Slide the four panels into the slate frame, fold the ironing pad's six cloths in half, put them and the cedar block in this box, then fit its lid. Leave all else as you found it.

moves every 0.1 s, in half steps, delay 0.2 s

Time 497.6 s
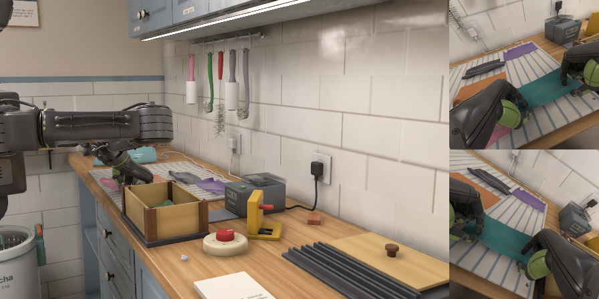C510 R431593575492599514590501544006t515532624i515563625m507543574r491540566l479539560e457528497 L417594602516592463410497456002t515466623i516441624m507457573r490460565l479461558e317554640

Rt500501500i500497500m499500500r499500500l500501500 L495502497m500500497r500500497
R495500497t500505499i501494499m500500499r500500499l500500499 L495502495t501491497m500500497r500500497l501499498
R495498495t500500501i500498501m500500501r500500502l500500501 L493502495t501490497i501509497m500500497r500500497l501499498
Rt500501501i500497501r500500501 L493502495m500500497r500500497l500499498
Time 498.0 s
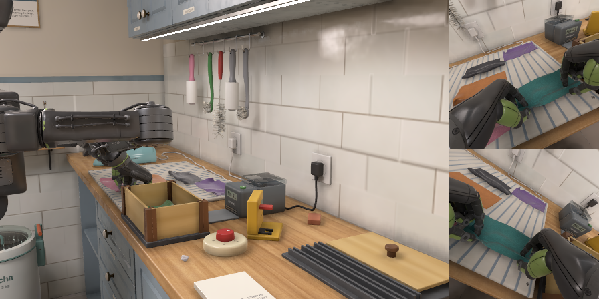C510 R431593575491599514590501544000t515536623i516558625m506543573r490540565l479539559e457528497 L416594602516592463410498456000t516460622i516445623m507457569r490460561l479460555e316554640

Rt500501501i500497501 L495502495i502510497m500500497r500500497l500500498
Rt500503501i501495500 Lt501490496i502511496m500500497l500500498
Rt500504500i501493499 Lt501489496m500500497r499499498l500499498
Rt500505500i501493499 Lm500499498
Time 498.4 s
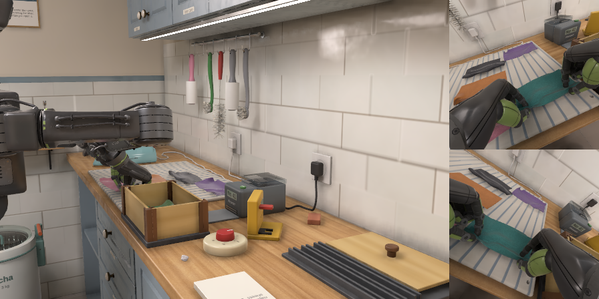C510 R430593575492599514590501544000t515537625i516556626m506543574r490540566l479539559e457528497 L416594602516592463410498456000t516460622i517445624m507456565r490460558l479460552e316554640

Rt500506500i501496499 Lr500499499
Rt500508499 Li502511496m500499499r500498499
Rt500509497i501490497 L497502496
Rt501515494i502483494m500500497r500500497l500500498
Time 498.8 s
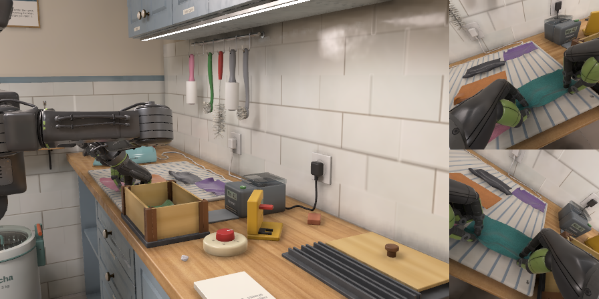C510 R430593575491599514590501544000t515538626i517554626m506543574r490540566l479539559e457528497 L416594602516592463410498456000t516459622i517445624m507455563r490458556l478459551e316554640

R500500498t502521491i504478491l501500497 Li501512496
Rt502521492m500500497r500500497
Rm500500497r500500497l501501497 Lt501488496
Rm500500497r500500497 Li502512495
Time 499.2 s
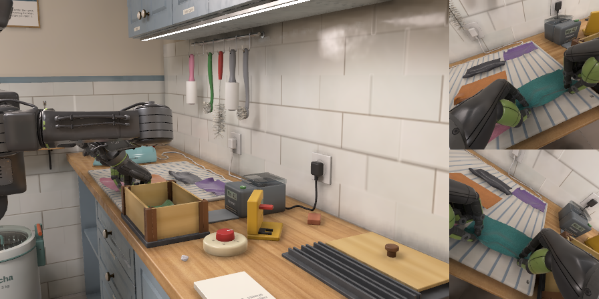C510 R430593575491599514590502544000t515538625i516553626m506543570r490540563l479539557e457528497 L416594602516592463410498456000t516460623i516445624m507455563r490457556l478458551e316554640

Rm500500497r500500497l500500498
Rm500500497r500500497l500500498 Lt501487495
Rm500500497l500500498
Rm500500497r500501498l500501498 Li502513495
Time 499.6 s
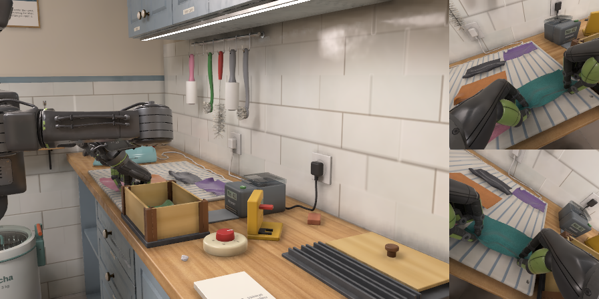C510 R430593575491599514590502544000t515538625i516553626m506543566r490540559l479540553e457528497 L416594601516592463410498456000t515459623i516445624m507455563r490457556l478458551e316554640

Rm500501498
R500498498m500501498r500501499l500501499 L499500496
R500496498r499501499l500501499 L499498496
R500492498500500498500m500501499 L499494496
R502488498r500501499 L499488496
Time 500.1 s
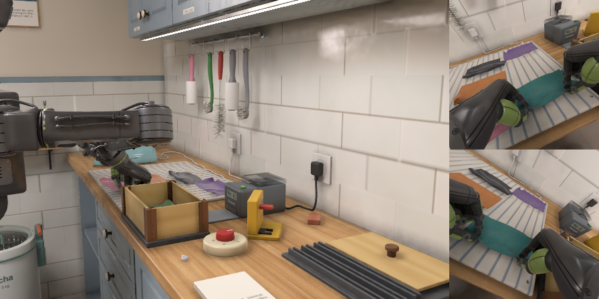C510 R430592575491599514590502544000t515538625i516553626m506544563r490541557l478541552e457528497 L416594601516592463410498456000t515460623i516445624m507455563r490457556l478458551e316554640

R500484498r500502499 L502482498502500500500
R499482496 L502480498
R499482496 L501482496
R500486498 L501484496
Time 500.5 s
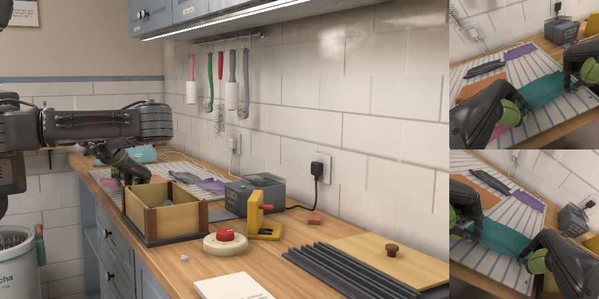C510 R430590575492599514590501544000t515538625i516553626m506545563r490543556l478542551e457526497 L416591601516592464410498456000t515460623i516445624m507455563r490457556l478458551e316553641

R500490498 L502488498
R500492498 L502492498
hold
R500496498500500498500 L500496498
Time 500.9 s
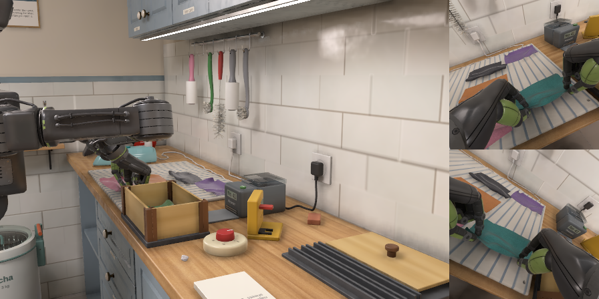C510 R430588575492599514590501544000t515539625i516553626m506545563r490543556l478542551e457525497 L416589601516592464410498456000t515460623i516445624m507455563r490457556l478458551e317552641

hold
hold
hold
hold
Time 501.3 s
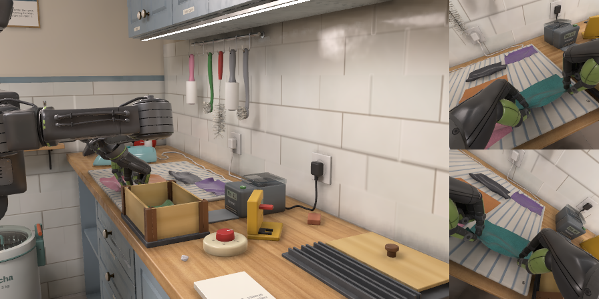C510 R430587575493599514590500544000t515539625i516552626m506545563r490543556l478542551e457525497 L416589601516592464410498456000t515460623i516445624m507455563r490457556l478458551e317552641

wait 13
R500492498 L502492498
R502486500 L504484499
R506476501502500502500 L506474501502500500500
R508468501 L509466503504498499500
R509460503504502501500 L511458502
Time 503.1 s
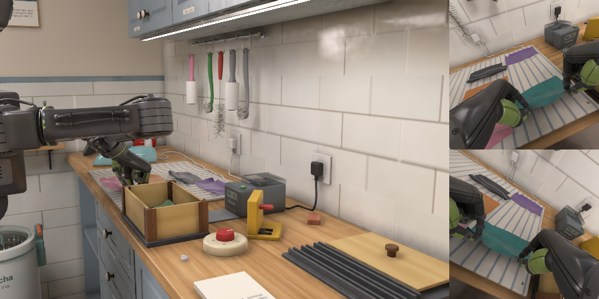C510 R431585575492599514590500544000t515539625i516552626m506545563r490543556l478542551e457523497 L417586602516592464410498456000t515460623i516445624m507455563r490457556l478458551e318551641

R509454503 L512450502504500499500
R508452501506500501500 L512446502504500501500
R510450500507500503500 L511446502505500503500
R510448498507500503500 L510448500507500503500
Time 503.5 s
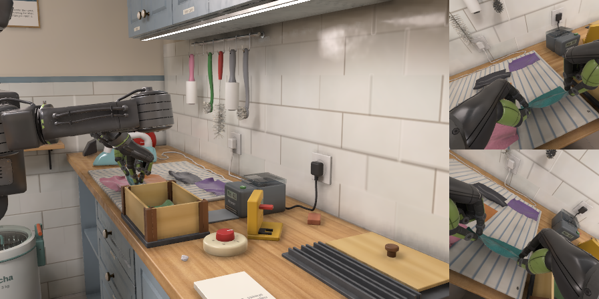C510 R433576577492598517590500544000t515538625i516552626m506545563r490543556l478542551e458519494 L420576603516593467411499455000t515460623i516446624m507455563r490457556l478458551e323548642

R508448499507498503500 L510448498
R506448497507500503500 L508446497504500501500
R505450493505500503500 L507448493505500503500e527468504
R506450487505500503500 L506448487505500503500e531470501
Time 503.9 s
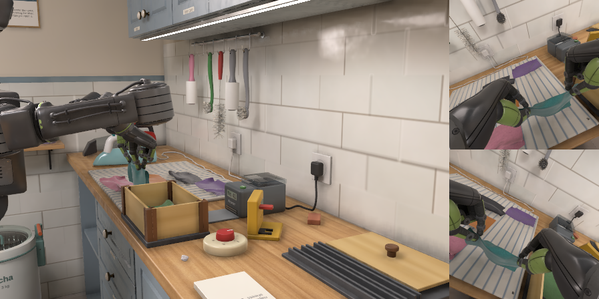C510 R435565577489597522590500544000t515538625i516552626m506545563r490543556l478542551e458514490 L422565603514594470411499455000t515460623i516446624m507455563r490457556l478458551e329543643

R505450483503500504500 L503450483503500504500e530474499
R503456481503500504500 L503456481503500504500
R501462484 L501462484
R500472488500500502500 L502470489500500502500
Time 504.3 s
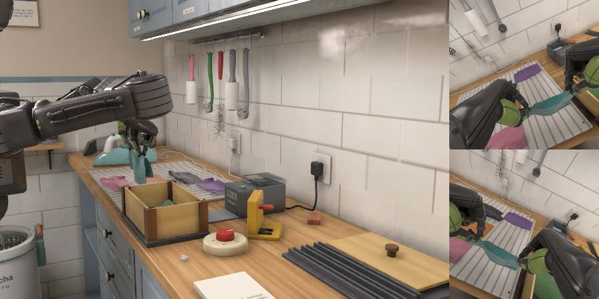C510 R436555574487596524590501544000t515538625i516552626m506545563r490543556l478542551e458510484 L423555601512595472411498455000t515460623i516446624m507455563r490457556l478458551e335537643

R499482492500500502500 L501482492
R499490496 L499490496
hold
hold
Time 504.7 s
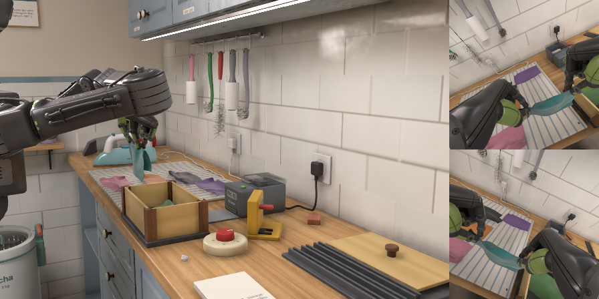C510 R436550572486596525590502544000t515538625i516552626m506545563r490543556l478542551e458509482 L424550599511595472411497455000t515460623i516446624m507455563r490457556l478458551e338534642

hold
hold
hold
R498498498
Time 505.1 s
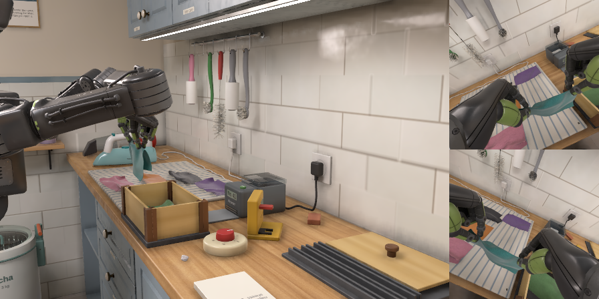C510 R436550572486596525590502544000t515538625i516552626m506545563r490543556l478542551e458508482 L424550599511595472411497455000t515460623i516446624m507455563r490457556l478458551e338534642

L498498498
hold
hold
hold
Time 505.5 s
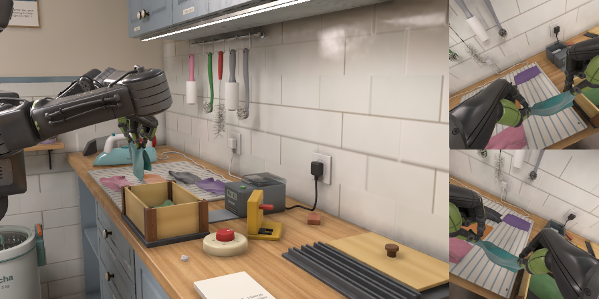C510 R436550573486596525590502544000t515538625i516552626m506545563r490543556l478542551e458508482 L423550599511595472411497455000t515460623i516446624m507455563r490457556l478458551e338534642

hold
hold
hold
hold
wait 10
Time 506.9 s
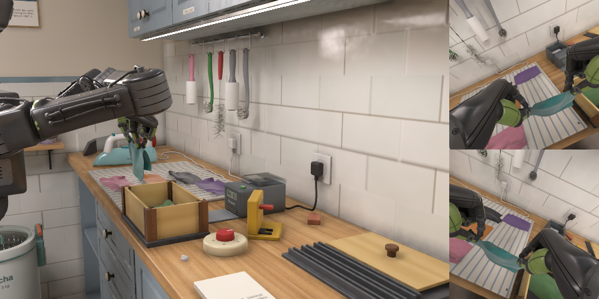C510 R436550573486596525590502544000t515538625i516552626m506545563r490543556l478542551e458508482 L423550599511595472411497455000t515460623i516446624m507455563r490457556l478458551e338534642

hold
hold
hold
hold
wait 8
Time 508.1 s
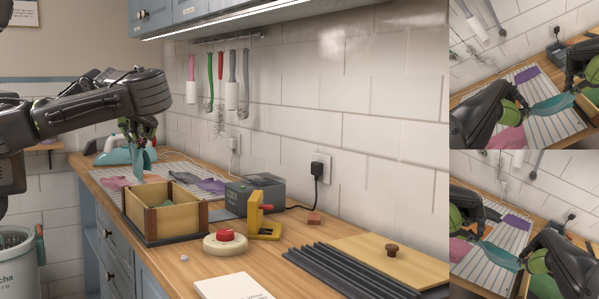C510 R436550573486596525590502544000t514539625i516552626m506545563r490543556l478542551e458508482 L423550599511595472411497455000t515460623i516446624m507455563r490457556l478458551e338534642

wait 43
R501494492 L501496492
R503490483 L503492483
R508486472 L508486472
R512482464 L510480462
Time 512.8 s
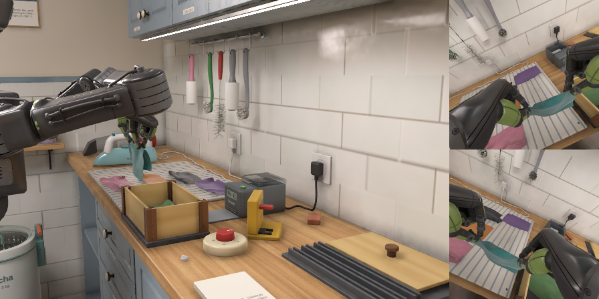C510 R437550571486596525590502544000t514539625i516552626m506545563r490543556l478542551e458508480 L424550598511595472411497455000t515460623i516446624m507455563r490457556l478458551e339534642

R515478455 L515476453502502502500
R518476449500498502500 L516474449
R519480444498498502500 L519480444
R519486442 L519488442498500500500
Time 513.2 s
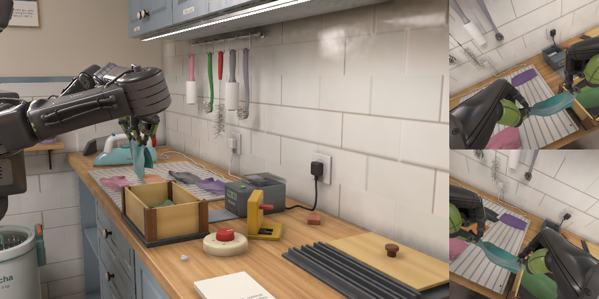C510 R439546564486596525590502544000t514539625i516552626m506545563r490543556l478542551e458508470 L426546590510596473410497456000t515460623i516446624m507455563r490457556l478458551e349531639

R519492442e490504435 L519494442
R519496442 L519496442
R519498442 L519498442500500500500
R519500442498500502500 L519498444
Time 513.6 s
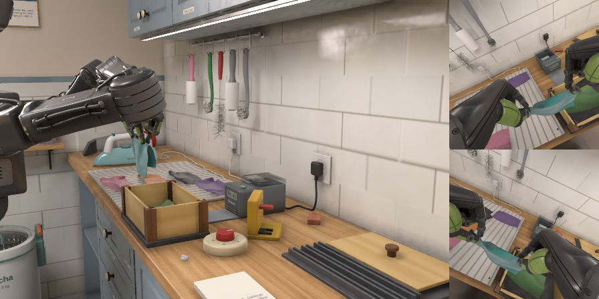C510 R444544551485596524589503545000t514539625i516552626m506545563r490543556l478542551e456510455 L431544578509596472410496456000t515460623i516446624m507455563r490457556l478458551e360528633

R519498442 L519498442
R519498444 L519498444498500500500e545484463
R519498444 L519498444
R518498445 L518498445
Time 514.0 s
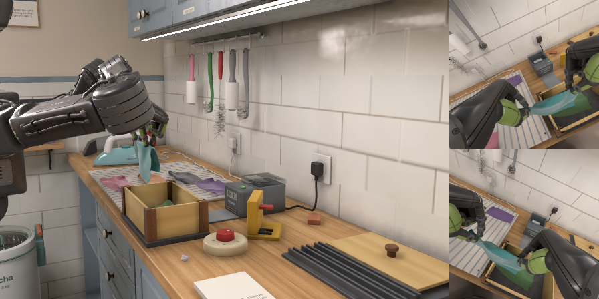C510 R450544537484596524589504544000t514539625i516552626m506545563r490543556l478542551e451514441 L437544563509596472410495456000t515460623i516446624m507455563r490457556l478458551e370526626

R516504447 L516504447500500500500
R514514451498500502500 L514514451
R513526455 L511526456498500500500
R510536462 L508538460498500502500
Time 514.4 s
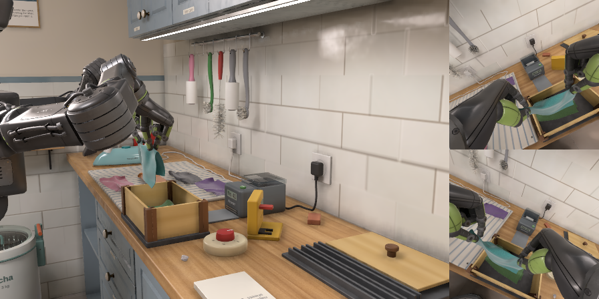C510 R454546525483596524589505544000t514539625i516552626m506545563r490543556l478542551e444519428 L441546551508596472410495456000t515460623i516446624m507455563r490457556l478458551e378525618

R504546473 L500546472
R495550483498500502500 L493550481
R490554489 L488554488498500500500
R489554494 L485554492
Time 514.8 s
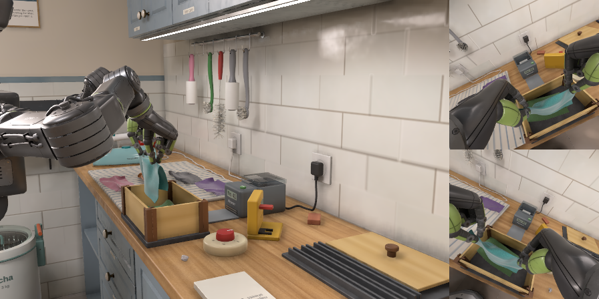C510 R456554519483596523589505545000t514539625i516552626m506545563r490543556l478542551e439524421 L442554545507596472411493456000t515460623i516446624m507455563r490457556l478458551e382530614

R489548496 L485550494e496526501
R489540498 L487542496e496520501
R491528497 L491530497e496514503
R494516499502500498500 L494520499
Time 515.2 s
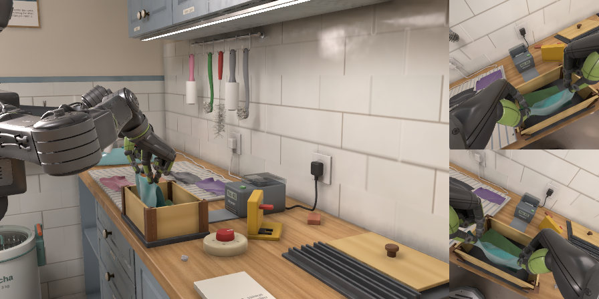C510 R454567517482596523589506545000t514539625i516552626m506545563r490543556l478542551e436526418 L440567543507595471411493456000t515460623i516446624m507455563r490457556l478458551e381536614

R496506501 L496506499
L496500501
hold
hold
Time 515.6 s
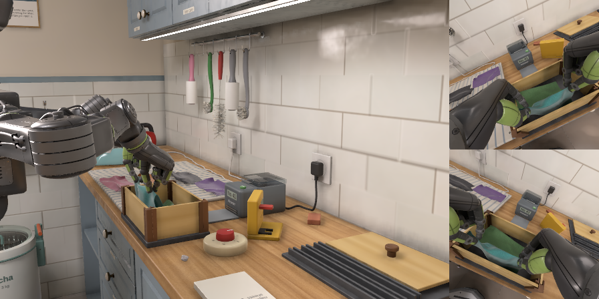C510 R453569517483596524589505545000t514539625i516552626m506545563r490543556l478542551e436526418 L439570543507595471411493456000t515460623i516446624m507455563r490457556l478458551e380538614

hold
hold
hold
R496496503 L496496503
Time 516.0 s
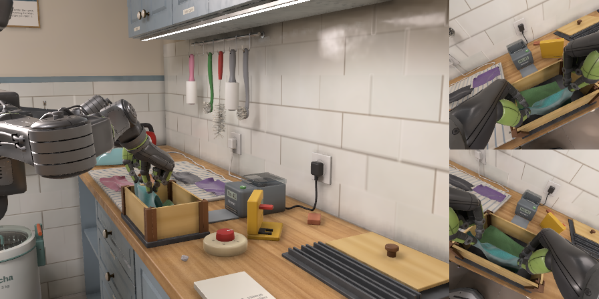C510 R453569517483596524589505545000t514539625i516552626m506545563r490543556l478542551e435526418 L439570543507595471411493456000t515460623i516446624m507455563r490457556l478458551e380538614

hold
hold
R496498501
hold
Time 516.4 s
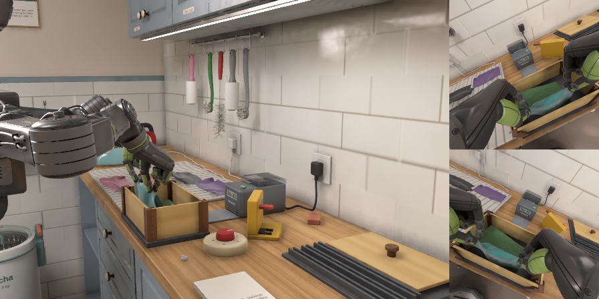C510 R453569517483596524589505545000t514539625i516552626m506545563r490543556l478542551e436526418 L439570543507595471411493456000t515460623i516446624m507455563r490457556l478458551e380538615

hold
R498500500 L498500500502500498500
R498502502
R500504502500500498500 L498502502
R501506504499500496500 L501504504500500498500
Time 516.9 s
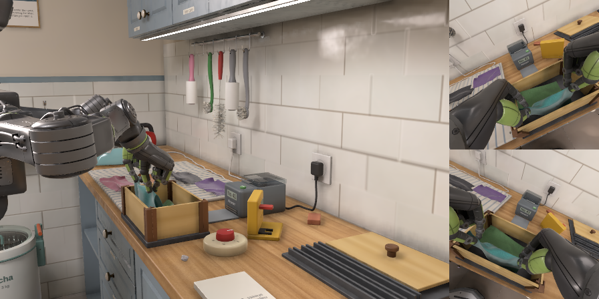C510 R453569517482596524589505545000t514539625i516552626m506545563r490543556l478542551e436526418 L439570543508596472411494456000t515460623i516446624m507455563r490457556l478458551e380538615

R501508504 L501506504
R501508504501500496500 L501506504502500498500
R503506504 L501504504501500496500
R503506504501502496500 L500504502
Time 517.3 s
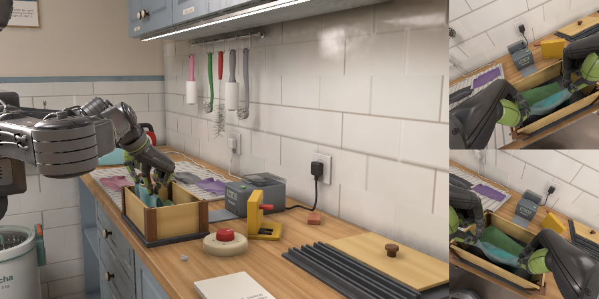C510 R454572518485596524589503545000t514539625i516552626m506545563r490543556l478542551e436527419 L440571544509596472410495456000t515460623i516446624m507455563r490457556l478458551e380539615

R501508504 L500504502500500498500
R501508504499500496500 L503504504502500498500
R503508504499500496500 L503504504501500496500
R503508504501500496500 L500504502
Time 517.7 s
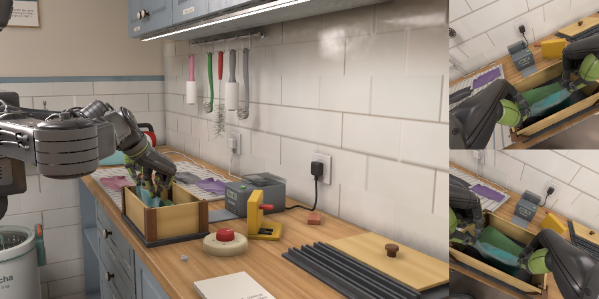C510 R455573519487596524590501544000t514539625i516552626m506545563r490543556l478542551e437527419 L441572544510595472410497456000t515460623i516446624m507455563r490457556l478458551e379539615

R501506504 L501504504
R501506504499500496500 L501504504502500498500
R503508504499500496500 L501506504501500496500
R501508504501500496500 L501506504
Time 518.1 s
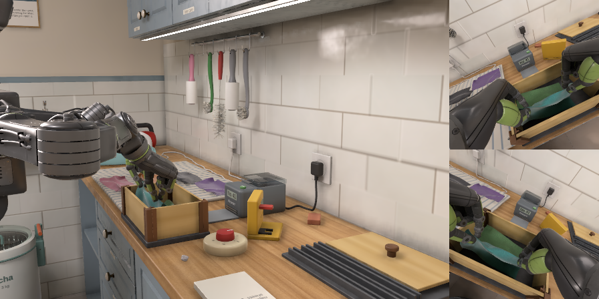C510 R457576519490596524590498544000t514539625i516552626m506545563r490543556l478542551e438528420 L442574545512596473410499456000t515460623i516446624m507455563r490457556l478458551e379540615

R501506504 L501504504500500498500
R501506504499500496500 L500504502501500496500
R503508506499500496500 L502504502
R503508506501500496500 L503502504
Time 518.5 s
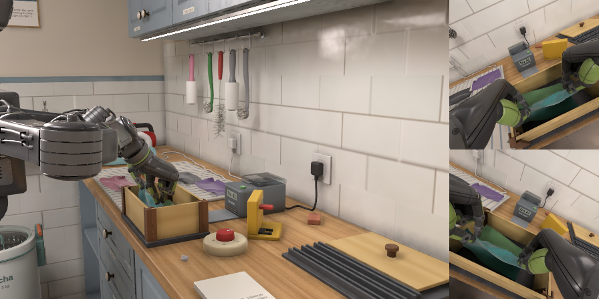C510 R457578520492597525590496544000t514539625i516552626m506545563r490543556l478542551e438528420 L443575546514595473410501456000t515460623i516446624m507455563r490457556l478458551e378542616

R503506504501500496500 L503502504502500498500
R503506504501500494500 L503502504501500496500
R503506504 L502502502501500496500
R503506504501500496500 L503500504501500496500
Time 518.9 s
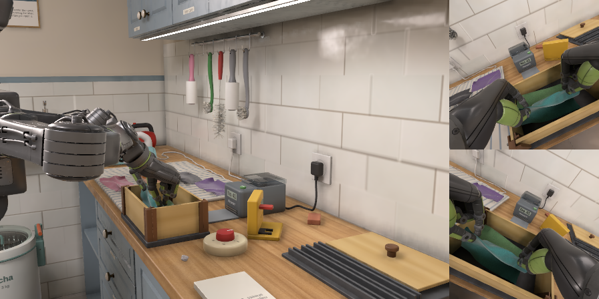C510 R459580521495597525589493544000t514539625i516552626m506545563r490543556l478542551e439529421 L444577546516595474410504456000t515460623i516446624m507455563r490457556l478458551e378542616

R503506506501502494500 L503500504
R503506506 L501502504499500496500
R503506506501500496500 L503502504
R503504504501500494500 L503502504501500496500
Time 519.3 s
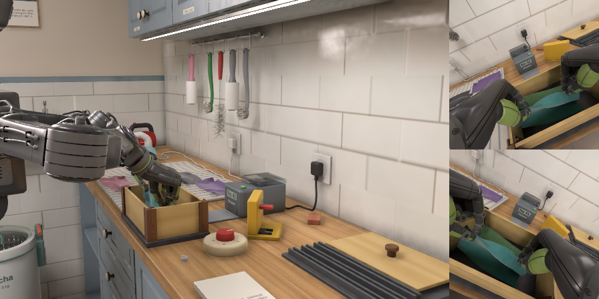C510 R460582522498597526589490544000t514539625i516552626m506545563r490543556l478542551e440530422 L445577547518595475410506456000t515460623i516446624m507455563r490457556l478458551e378543616

R503504504501500494500 L503502504
R503506504501500494500 L501502504502500498500
R503508506 L503502504501500496500
R503506506501500496500 L503502504
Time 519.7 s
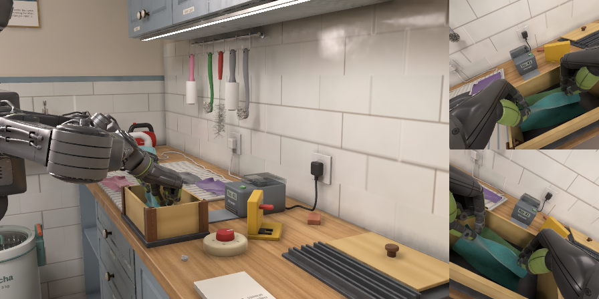C510 R462583523502596527589486544000t514539625i516552626m506545563r490543556l478542551e440530423 L446578548520595476411508456000t515460623i516446624m507455563r490457556l478458551e377544616

R503506506501500494500 L503502504502500498500
R503506504501500494500e505496507 L505500505501500496500
R503504504501500494500 L505500505
R505502505501500494500 L505500505501500496500
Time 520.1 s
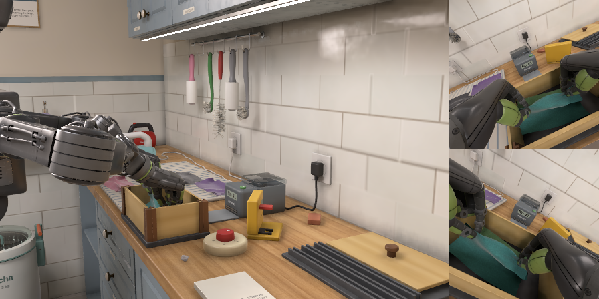C510 R463585524506596527588483544000t514539625i516552626m506545563r490543556l478542551e442531424 L448579548523595477411511456000t515460623i516446624m507455563r490457556l478458551e377544616

R503506506501500494500 L507500505501500496500
R503506504501500494500 L507500505501500496500
R505506503501502494500 L505502505
R505504505501502494500 L505502505501498496500
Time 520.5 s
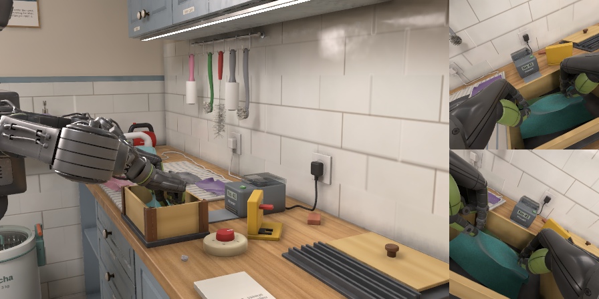C510 R464587525510595528587478544000t514539625i516552626m506545563r490543556l478542551e442531425 L450580549525594477411513456000t515460623i516446624m507455563r490457556l478458551e377545617

R505504505501500494500 L507500505
R503504504501500496500 L505498503499500496500
R500502502501500496500 L503498504
hold
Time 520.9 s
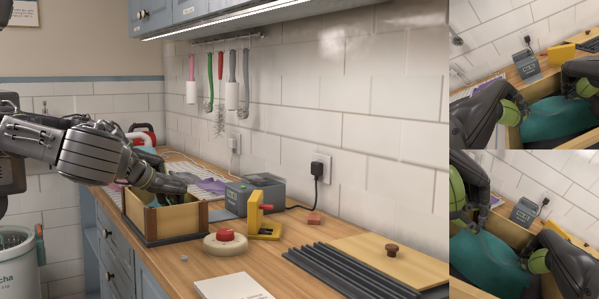C510 R466588526514595529587474543000t514539625i516552626m506545563r490543556l478542551e443532426 L452580550528594478412516456000t515460623i516446624m507455563r490457556l478458551e377546616

R498498500
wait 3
Rt502515494i503485494m500499502r500499501l500500501 Lt501491497i502508497m500500502r500500501l500500501
Rt501502498i500500499m500499507r500498504 Lt500502500i500498500m499500504r500501504l501502503
Rt500491499i498512500m500499507r500499506l501498504 Lt500511501i499490501m499500507r500502508l501502505
Rt500489500i497514500m500500506r500498508l501498507 Lt499513501i498489501m500501509r500501504l500501504
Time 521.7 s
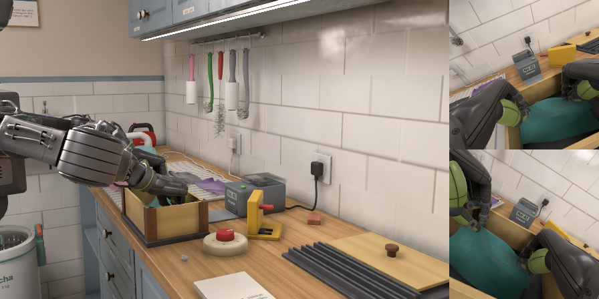C510 R467589526515594529586473543000t515538625i518552626m506544566r490542558l478542552e443532427 L452580551528593478412516456000t516460623i517445624m507455565r490458558l478459553e376546617

Rt500489501i498513500m500500502 Lm500501506r500500502l500501502
Rt500495500i499505499m500500502l500499504 Lm500501504r500500502l500500502
Ri500501500m500500502r500500501
Rm500500502 Lr500500502l500500502
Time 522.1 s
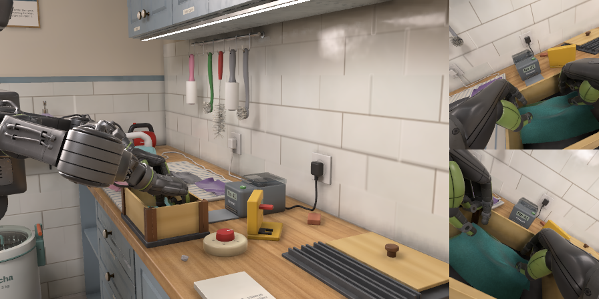C510 R467589526515594529586473543013t515528625i515566625m506544571r490540565l479539559e443532427 L452580551528593478412516456012t515472624i515434625m506456574r490459563l479461557e376546617

Rm500500502 Lr500500502
Ll500500501
Lr500501501
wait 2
R498492500500500502500 L498494500e504490499
R498484500 L496488501500500502500
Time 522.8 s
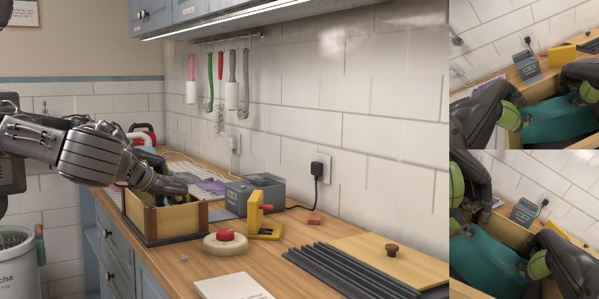C510 R467589526515594529586473543013t515527624i515566626m506544574r490540566l478539560e443532427 L452580551528593478412516456013t515473624i515434625m506457574r490460566l478461559e376546617

R498474500499500504500 L496478503
R496466503499498508500 L496470503499500504500
R496458503498498511500 L495466507499502506500
R497450505498500511500 L495460509499502506500
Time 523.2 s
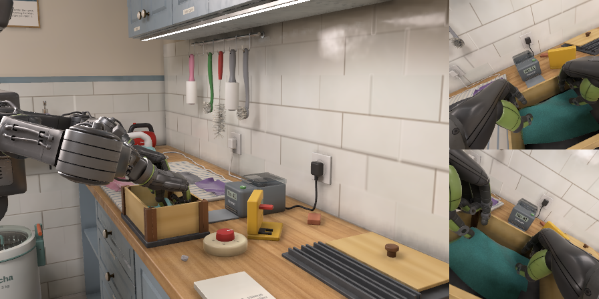C510 R466584526511595529587476543013t515527624i515566626m506544574r490540566l478539560e443531426 L452577551526594478411514456013t515473624i515434625m506457574r490460566l478461559e377542617

R495446507498500512500 L494460513499500508500
R493446509498500512500 L494462513499498508500
R491448507498500512500 L492464513499500508500
R491448507498498514500 L492462515499500508500
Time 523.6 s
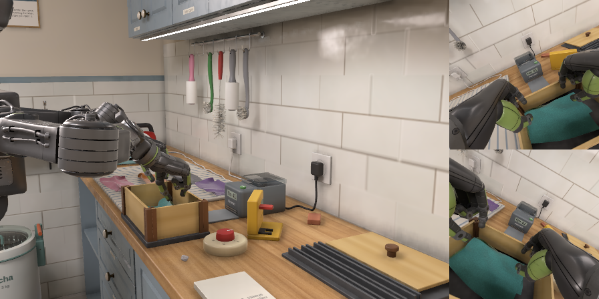C510 R466573527503596528589485543013t515527624i515566626m506544574r490540566l478539560e443527426 L451569553521595477411509456013t515473624i515434625m506457574r490460566l478461559e377537618

R493452507498498512500 L492464513499500506500e499472504
R493458507498500511500 L494470511501500506500
R493468507497500507500 L495478509501500504500
R495480505499500504500 L495486507499500504500
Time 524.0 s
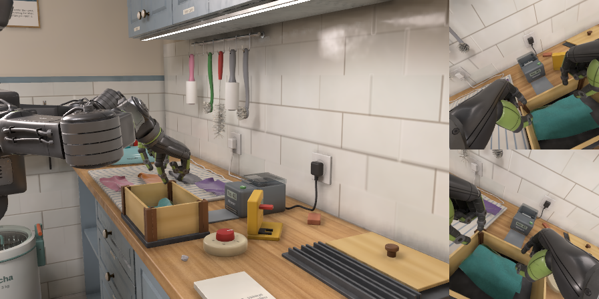C510 R464563529494596526590494544013t515527624i515566626m506544574r490540566l478539560e445524428 L450561556516596477410504456013t515473624i515434625m506457574r490460566l478461559e377532619

R496488503 L495490505
R496494501 L496494501
hold
hold
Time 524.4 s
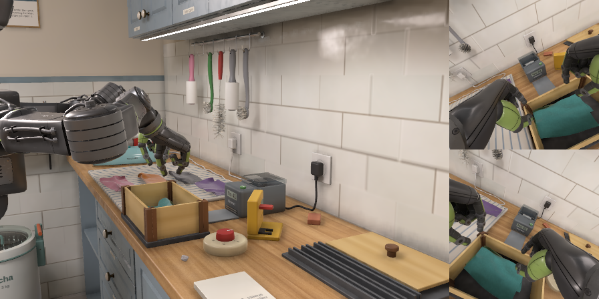C510 R464561529492596526590496544013t515527624i515566626m506544574r490540566l478539560e445523429 L450560557514596476410502456013t515473624i515434625m506457574r490460566l478461559e377531619

R495498509 L496498511
R491498522 L492500524
R488498538498500502500 L486500539
R484498551 L484500549
R480500564e533484568 L482500564
